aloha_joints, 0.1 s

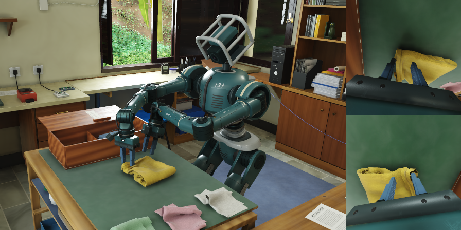R joints 85 -2 -91 42 90 -83 -155, 589 8 72, 0 7 -100, 31 -95 -7, 41. L joints 75 2 -87 92 54 -101 97, 450 -48 70, 36 14 -92, -20 98 7, 41. Torso joints 344. Base. Camera 1239 1235 764, -55 -77 -32, -82 58 3
[1.312, 0.041, -1.515, 1.607, 0.937, -1.757, 1.698, 0.37, 1.485, -0.033, -1.589, 0.725, 1.579, -1.445, -2.697, 0.37, 0.344, 0.000, 0.000, 0.000]

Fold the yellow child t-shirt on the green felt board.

[1.331, 0.017, -1.504, 1.595, 0.962, -1.797, 1.699, 0.40, 1.503, -0.012, -1.589, 0.746, 1.609, -1.449, -2.700, 0.40, 0.343, 0.000, 0.000, 0.000]
